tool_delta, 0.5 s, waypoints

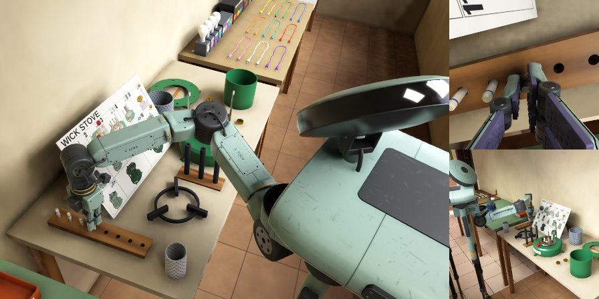R -300 904 639, 0 100 0, 84 0 -54, 6. Base. Camera 959, 7 67 74, 99 -10 0

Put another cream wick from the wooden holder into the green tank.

R511500457500500500494 B500500500
